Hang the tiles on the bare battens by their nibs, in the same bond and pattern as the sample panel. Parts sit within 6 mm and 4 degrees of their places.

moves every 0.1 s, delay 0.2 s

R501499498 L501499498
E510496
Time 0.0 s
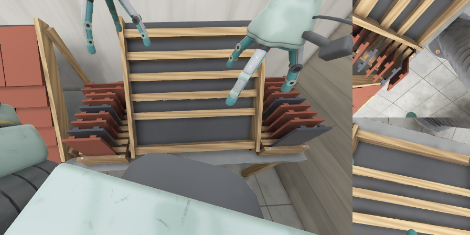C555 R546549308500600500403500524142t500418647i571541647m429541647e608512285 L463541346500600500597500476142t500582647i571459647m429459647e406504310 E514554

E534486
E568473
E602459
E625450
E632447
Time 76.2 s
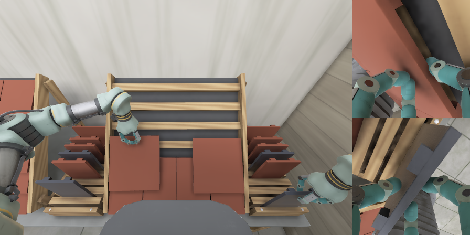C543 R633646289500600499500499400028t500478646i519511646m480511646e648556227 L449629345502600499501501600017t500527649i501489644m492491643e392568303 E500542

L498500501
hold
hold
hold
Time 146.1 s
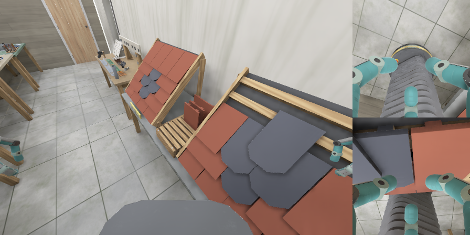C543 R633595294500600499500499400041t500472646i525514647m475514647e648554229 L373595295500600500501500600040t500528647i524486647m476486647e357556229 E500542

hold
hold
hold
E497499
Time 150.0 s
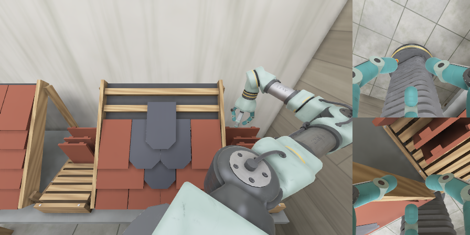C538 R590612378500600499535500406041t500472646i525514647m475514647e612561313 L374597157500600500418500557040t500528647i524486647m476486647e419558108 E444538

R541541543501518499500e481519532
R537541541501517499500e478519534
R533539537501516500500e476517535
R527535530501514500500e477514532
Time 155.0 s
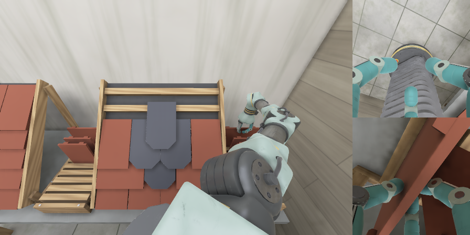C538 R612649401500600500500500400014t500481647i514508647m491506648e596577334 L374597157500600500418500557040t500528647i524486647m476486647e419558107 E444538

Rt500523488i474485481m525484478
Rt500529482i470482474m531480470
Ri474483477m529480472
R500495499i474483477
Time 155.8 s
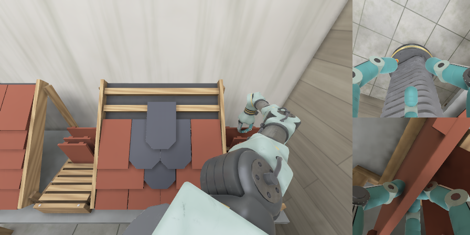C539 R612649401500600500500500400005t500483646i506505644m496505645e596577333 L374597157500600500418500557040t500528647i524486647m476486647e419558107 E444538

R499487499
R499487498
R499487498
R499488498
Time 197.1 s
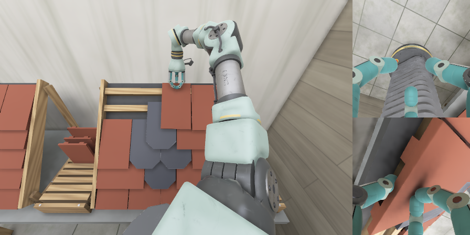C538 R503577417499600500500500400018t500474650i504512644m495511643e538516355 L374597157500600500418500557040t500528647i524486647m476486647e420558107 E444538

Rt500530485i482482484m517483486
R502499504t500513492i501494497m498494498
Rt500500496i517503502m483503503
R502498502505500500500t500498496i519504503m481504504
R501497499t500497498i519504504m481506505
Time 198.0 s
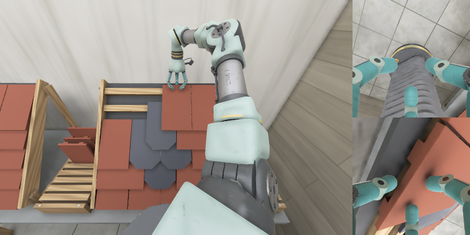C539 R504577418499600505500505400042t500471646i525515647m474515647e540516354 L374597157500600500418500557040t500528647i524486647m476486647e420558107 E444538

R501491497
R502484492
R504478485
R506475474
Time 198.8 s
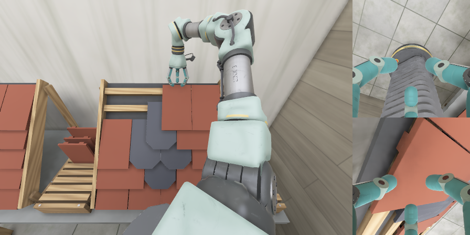C539 R505570412499600505500505400041t500471647i525514647m475514647e545510350 L374597157500600500418500557040t500528647i524486647m476486647e420558107 E444538

R520498429e554498476
R520502429497500499500e551501476
R519504432497500499500
R516504441
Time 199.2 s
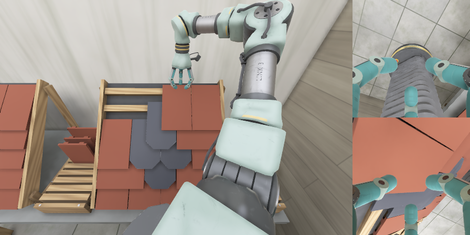C538 R510566391499600503500503400041t500471647i525514647m475514647e566507341 L374597157500600500418500557040t500528647i524486647m476486647e420558107 E444538

R514504451
R510503465498500500500
R507502476
R505500487
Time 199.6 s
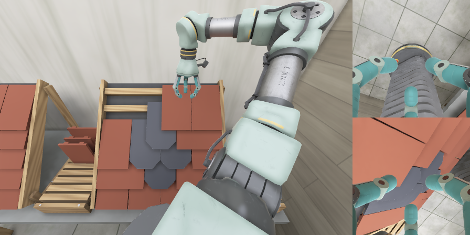C538 R515568373500600502500502400041t500471647i525514647m475514647e576508335 L374597157500600500418500557040t500528647i524486647m476486647e420558107 E444538

hold
R502499498
hold
R501499499
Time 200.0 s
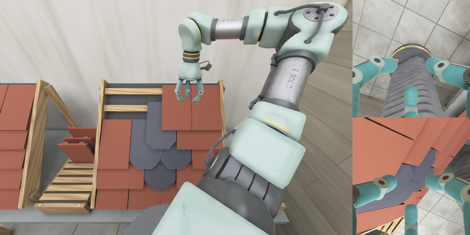C538 R516568369500600500500500400041t500471647i525514647m475514647e578508334 L374597157500600500418500557040t500528647i524486647m476486647e420558107 E444538

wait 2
B500501497
B500502492
B500503486
B500504480
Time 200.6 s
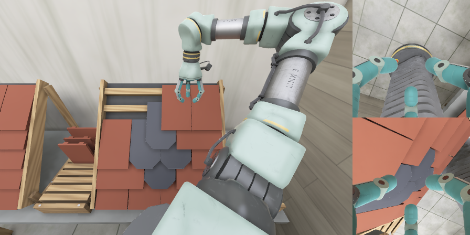C538 R516568368500600500500500400041t500471647i525514647m475514647e578508334 L374597157500600500418500557040t500528647i524486647m476486647e420558107 E444538

B500506473
B500507467
B500509461
B500510456
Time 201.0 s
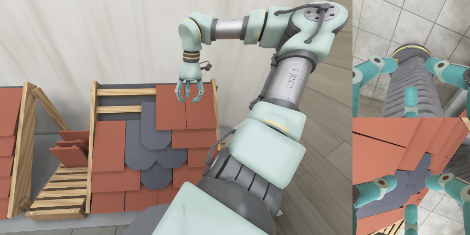C539 R516568368500600500500500400041t500471647i525514647m475514647e578508334 L374597157500600500418500557040t500528647i524486647m476486647e420558107 E444538

B500511450
B501512445
B501513440
B501514436
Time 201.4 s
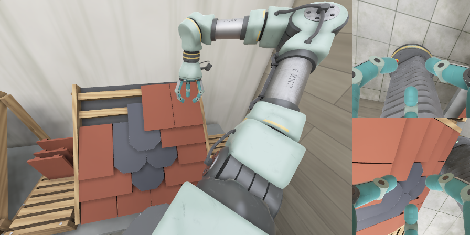C538 R516568368500600500500500400041t500471647i525514647m475514647e576508336 L374597157500600500418500557040t500528647i524486647m476486647e422558106 E444538

B501515431
B501516427
B501517423
B501517420
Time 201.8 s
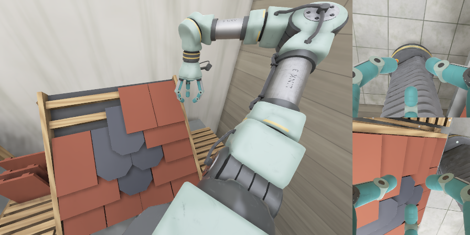C538 R516568368500600500500500400041t500471647i525514647m475514647e575508337 L374597157500600500418500557040t500528647i524486647m476486647e423558106 E444538

B501518416
B501519413
B501520411
B501520409
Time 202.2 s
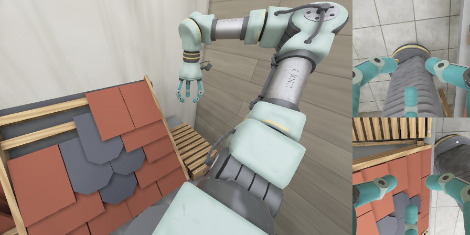C538 R516568368500600500500500400041t500471647i525514647m475514647e575508337 L374597157500600500418500557040t500528647i524486647m476486647e424558105 E444538

B501520408
B502520407
B502521406
B502521406
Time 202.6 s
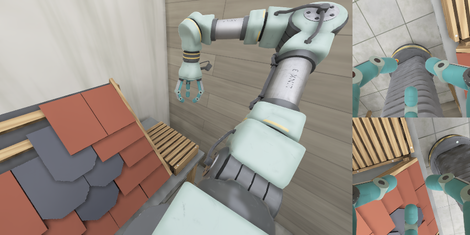C538 R516568368500600500500500400041t500471647i525514647m475514647e578508334 L374597157500600500418500557040t500528647i524486647m476486647e419558107 E444538

B501520406
B501520407
B501520407
B502520409
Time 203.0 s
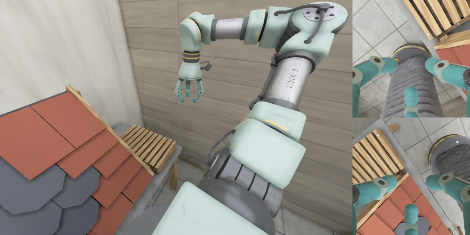C538 R516568368500600500500500400041t500471647i525514647m475514647e578508334 L374597157500600500418500557040t500528647i524486647m476486647e420558107 E444538

B502519410
B501519413
B501519415
B501518419
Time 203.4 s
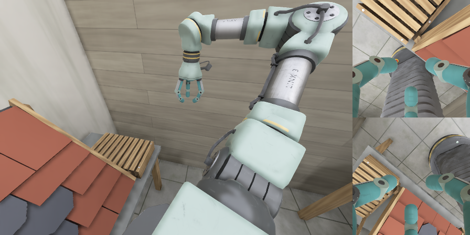C538 R516568368500600500500500400041t500471647i525514647m475514647e578508334 L374597157500600500418500557040t500528647i524486647m476486647e420558107 E444538

B501517422
B501516426
B501516429
B501515433
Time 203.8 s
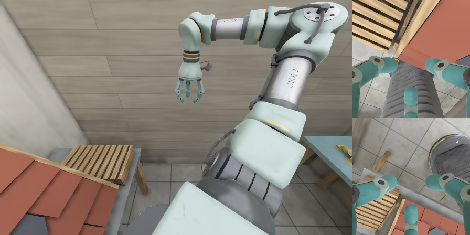C538 R516568368500600500500500400041t500471647i525514647m475514647e575508337 L374597157500600500418500557040t500528647i524486647m476486647e423558106 E444538

B500513438
B500512444
B500511449
B501510454
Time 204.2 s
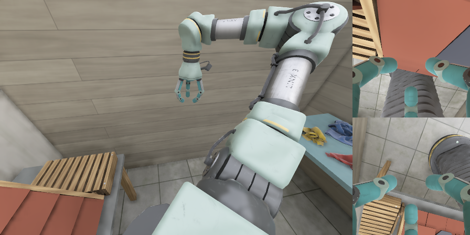C538 R516568368500600500500500400041t500471647i525514647m475514647e576508336 L374597157500600500418500557040t500528647i524486647m476486647e422558106 E444538

B501509459
B500508466
B500506472
B500505478
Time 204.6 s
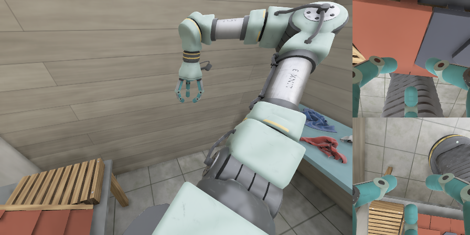C538 R516568368500600500500500400041t500471647i525514647m475514647e577508336 L374597157500600500418500557040t500528647i524486647m476486647e421558107 E444538

B500504483
B500502489
hold
hold
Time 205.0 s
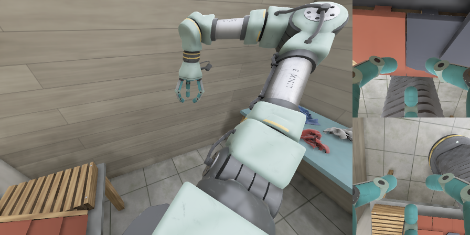C538 R516568368500600500500500400041t500471647i525514647m475514647e578508334 L374597157500600500418500557040t500528647i524486647m476486647e420558107 E444538

hold
hold
hold
hold
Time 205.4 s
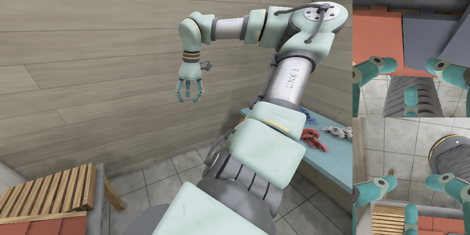C539 R516568368500600500500500400041t500471647i525514647m475514647e578508334 L374597157500600500418500557040t500528647i524486647m476486647e420558107 E444538

E507500
E524500
E550500
E580500
E610500
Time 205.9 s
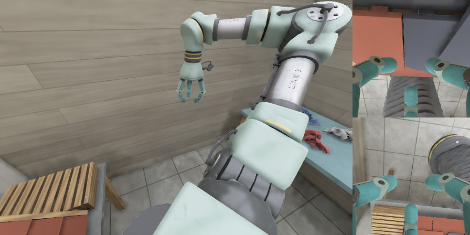C538 R522568368500600500495500400041t500471647i525514647m475514647e582508331 L371597163500600500420500560040t500528647i524486647m476486647e415558111 E447538

E636500
E657500
E672500
E680500
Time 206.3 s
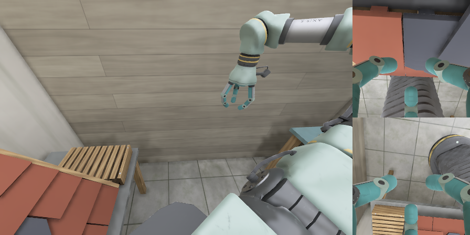C539 R579568347500600500454500411041t500471647i525514647m475514647e619508288 L356597224500600500453500588040t500528647i524486647m476486647e374558159 E472538

E681500
E676500
E663500
E645500
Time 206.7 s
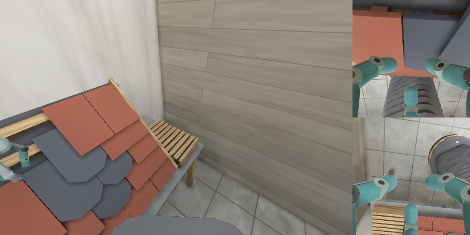C539 R639568266500600500407500464041t500471647i525514647m475514647e630508196 L391597321500600500523500597040t500528647i524486647m476486647e361558261 E513538

E620500
E591500
E558500
hold
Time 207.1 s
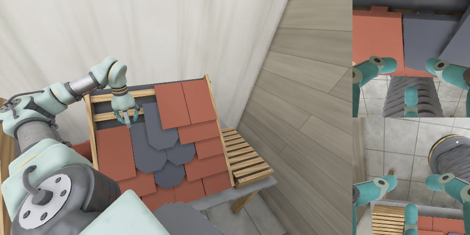C539 R638568184500600500402500522041t500471647i525514647m475514647e591508130 L462597368500600500573500568040t500528647i524486647m476486647e404558334 E547538

hold
hold
hold
hold
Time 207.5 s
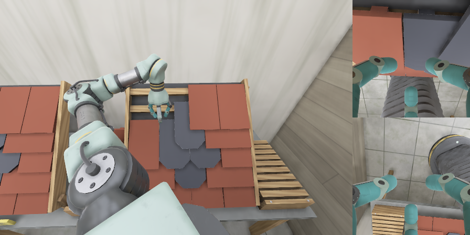C538 R630568164500600500407500536041t500471647i525514647m475514647e576508118 L484597372500600500582500557040t500528647i524486647m476486647e421558347 E555538

hold
L495499499500499500500
L490500499500498500500
L481501499500496500500
L471502498500493500500
L458504498500490500500
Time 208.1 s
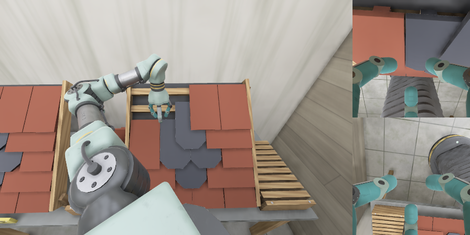C538 R630568164500600500407500536041t500471647i525514647m475514647e576508118 L482597372500600500582500558040t500528647i524486647m476486647e419558346 E556538

L446506497500487500500
L436507497500485500500e462510461
L429508497500483500500e461506456
L425508497500482500500e461501452
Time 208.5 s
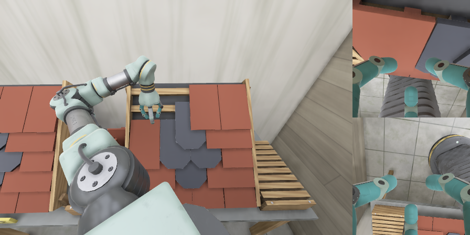C538 R630568164500600500407500536041t500471647i525514647m475514647e576508118 L470599372500600500575500566040t500528647i524486647m476486647e413560340 E556538

L424509497500482500500e463499449
L424508497500482501500e469500453
L425508499501482501500
L427512502501481501500
